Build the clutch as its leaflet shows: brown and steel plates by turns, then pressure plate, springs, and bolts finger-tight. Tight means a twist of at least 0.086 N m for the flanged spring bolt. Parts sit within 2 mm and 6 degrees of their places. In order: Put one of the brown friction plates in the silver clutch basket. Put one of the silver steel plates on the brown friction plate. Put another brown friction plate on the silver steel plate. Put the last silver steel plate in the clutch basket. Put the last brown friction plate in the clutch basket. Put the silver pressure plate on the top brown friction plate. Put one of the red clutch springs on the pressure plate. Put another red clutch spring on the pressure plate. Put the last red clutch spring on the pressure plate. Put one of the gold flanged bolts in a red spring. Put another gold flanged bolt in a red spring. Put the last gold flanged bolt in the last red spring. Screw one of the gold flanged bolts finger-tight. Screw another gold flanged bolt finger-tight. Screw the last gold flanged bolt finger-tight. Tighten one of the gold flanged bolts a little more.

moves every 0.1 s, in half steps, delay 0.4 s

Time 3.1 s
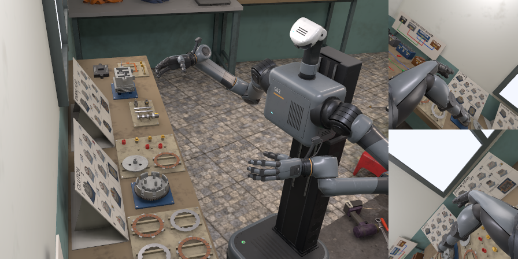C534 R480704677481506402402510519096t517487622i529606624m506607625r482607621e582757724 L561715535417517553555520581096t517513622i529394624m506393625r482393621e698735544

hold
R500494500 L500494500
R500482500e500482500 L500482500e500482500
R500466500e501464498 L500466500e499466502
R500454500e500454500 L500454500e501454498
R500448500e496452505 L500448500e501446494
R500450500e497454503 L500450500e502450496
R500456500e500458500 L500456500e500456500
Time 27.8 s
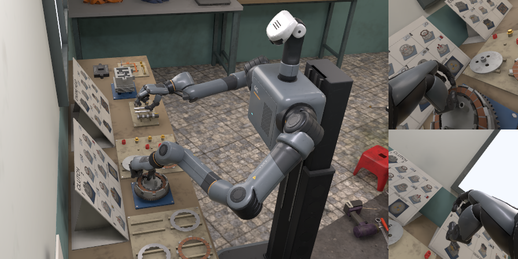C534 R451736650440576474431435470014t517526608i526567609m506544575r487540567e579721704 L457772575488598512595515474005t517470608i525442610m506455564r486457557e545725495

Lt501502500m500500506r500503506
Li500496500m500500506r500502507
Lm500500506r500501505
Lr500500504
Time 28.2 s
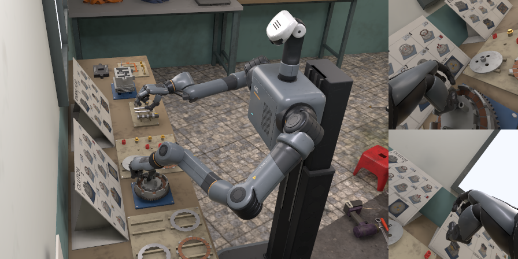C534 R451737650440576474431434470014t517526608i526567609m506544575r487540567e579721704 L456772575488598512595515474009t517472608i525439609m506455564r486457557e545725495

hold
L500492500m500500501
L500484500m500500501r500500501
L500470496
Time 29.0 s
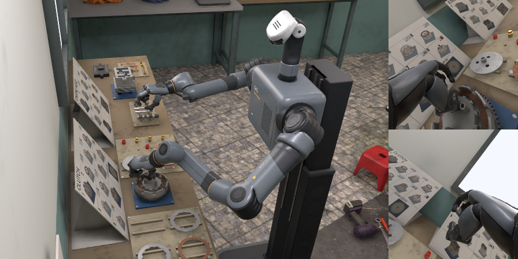C534 R451737650440576474431434470014t517526608i526567609m506544575r487540567e579721704 L456771575488598512595515474014t517474608i526433610m506456574r487460566e545725495

L509490406498482498500e539482451
L510502390496480500500e547482448
L513512385496478500500e553486451
L513518383498476498500
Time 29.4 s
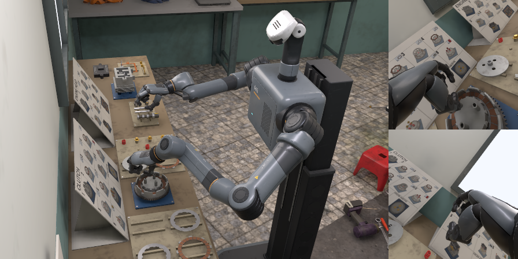C534 R451737651440576474431434470014t517526608i526567609m506544575r487540567e579721704 L457763571487598511596515477014t517474608i526433610m506456575r487460567e547722490

L511520381498476498500
L511524379496476498500
L513524381496476498500e549482470
L513522381496476500500e545480474
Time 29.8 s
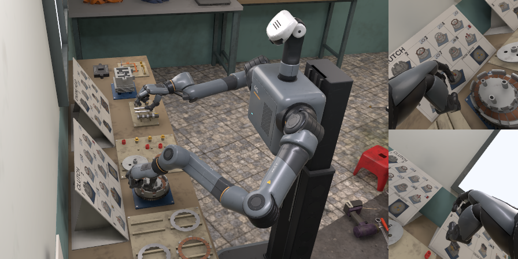C534 R451737650440576474431434470014t517526608i526567609m506544575r487540567e579721703 L460761546486599507599515493014t517474608i526433610m506456575r487460567e557718479

L511522381496476500500e542484478
L510526390498478498500e534488483
L509526404498482498500e527490489
L507526424498486500500e521496494
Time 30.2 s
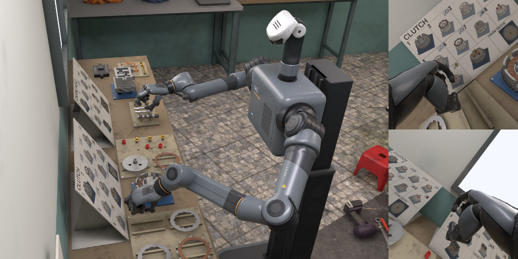C534 R451736650440576474431435470014t517526608i526567609m506544575r487540567e579721703 L462766519487599503599513511014t517474608i526433610m506456575r487460567e569716471

L507524446498492500500
L505518468498496500500
L501512486
L500508496
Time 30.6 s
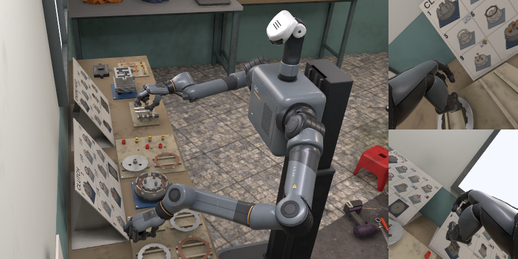C534 R451736650440576474431434470014t517526608i526567609m506544575r487540567e579721703 L465772495487599499596512526014t517474608i526433610m506456575r487460567e577713467

hold
hold
hold
hold
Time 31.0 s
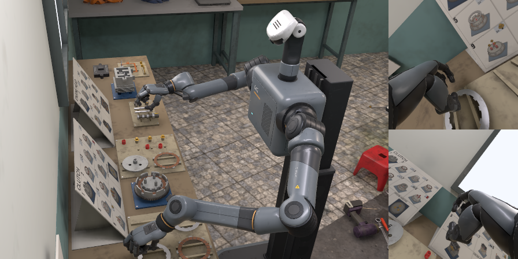C534 R451736650440576474431434470014t517526608i526567609m506544575r487540567e579721703 L466776487487599498595513530014t517474608i526433610m506456575r487460567e579713467

hold
L500498502
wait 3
L498506500
L498514500
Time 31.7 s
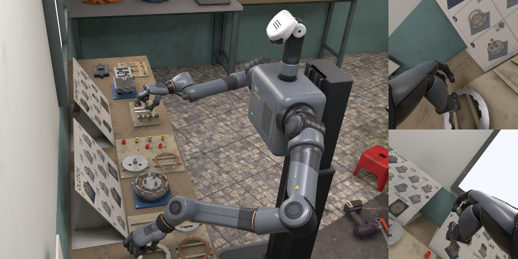C534 R451737650440576474431434470014t517526608i526567609m506544575r487540567e579721703 L466776487487599498595513530014t517474608i526433610m506456575r487460567e579713467

L500524502502500500500
L500532504
L500530502
L500524500
L500516500
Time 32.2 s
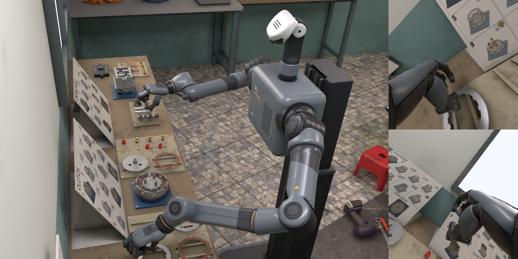C534 R451736650440576474431434470014t517526608i526567609m506544575r487540567e579721703 L465777487487599498595513530014t517474608i526433610m506456575r487460567e579714468

L500508500
hold
hold
L500500500t500497499i500504499
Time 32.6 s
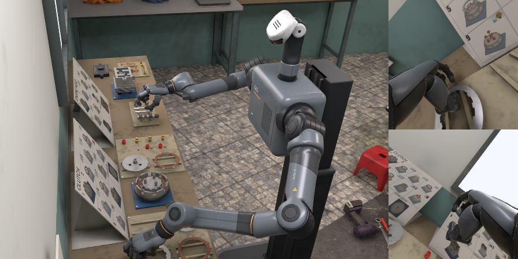C534 R451737650440576474431435470014t517526608i526567609m506544575r487540567e579721703 L465784488487599499595512530014t517474608i526433610m506456575r487460567e578717469

Lt500495499i500506499
hold
Lt500497500i500505500
Li500504500
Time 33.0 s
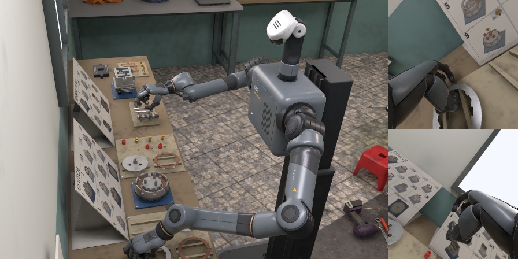C534 R451737650440576474431434470014t517526608i526567609m506544575r487540567e579721703 L465785488487599499594512530014t517474608i526433609m506456575r487460567e578718470

Lt500499500i500505500
Lt500498500i500499500
Lt500501500i500501500
Lt500498498i500503498m500500499r500500499
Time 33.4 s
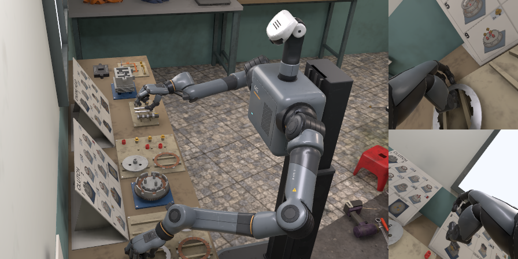C534 R451737650440576474431434470014t517526608i526567609m506544575r487540567e579721703 L465785488487599499594512530005t518469607i525440609m506456575r487460567e578718470

Lt501495497i500507496m500500497r500500497
Lt501496499i500504498
Lt500497500i500503499m500500497r500500497
Lm500500497r500500497
Lm500500497
Lr500499499
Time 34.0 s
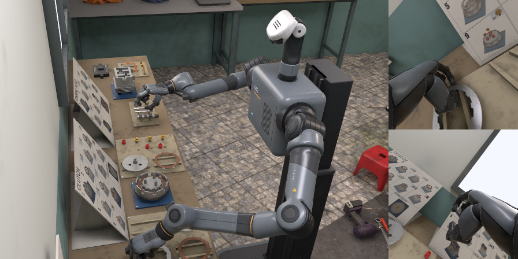C534 R451737650440576474431434470014t517526608i526567609m506544575r487540567e579721703 L465785488487599499594512530003t517468606i525443608m506456574r487460566e578718470

hold
L500496500
L500488500
L500474502t501497499i500505498
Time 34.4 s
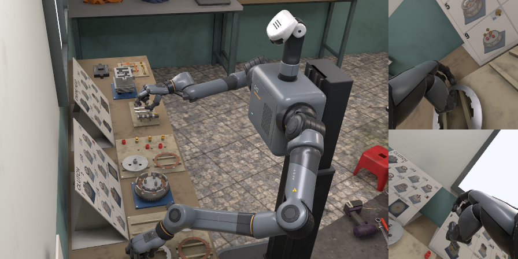C534 R451736650440576474431434470014t517526608i526567609m506544575r487540567e579721703 L465785488487599499594512530003t517468607i525443608m506456570r487460562e578718470

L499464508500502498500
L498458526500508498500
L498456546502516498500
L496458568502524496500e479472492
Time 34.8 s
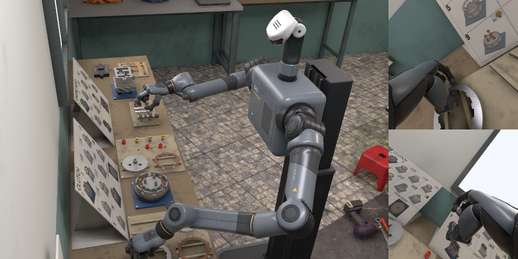C534 R451737650440576474430435470014t517526608i526567609m506544575r487540567e579721703 L465783488487599499594512530002t517468607i525443609m506456569r487459562e578717470

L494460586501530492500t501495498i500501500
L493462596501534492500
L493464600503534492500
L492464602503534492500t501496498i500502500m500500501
